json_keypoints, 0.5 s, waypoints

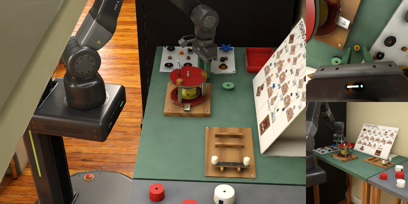R 455 215 30, 0 -1 -100, -64 77 -1, 35. Base. Camera 729 -1367 1041, -24 78 -58, 96 26 -4
{"arm": {"points": [455.2, 215.6, 149.7, 472.6, 193.7, 29.8, 437.8, 235.7, 29.5]}, "base": [0.0, 0.0, 0.000]}

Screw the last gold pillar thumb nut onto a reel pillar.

{"arm": {"points": [455.4, 214.8, 125.6, 472.7, 192.8, 5.8, 438.1, 234.9, 5.4]}, "base": [-0.2, 0.1, 0.000]}
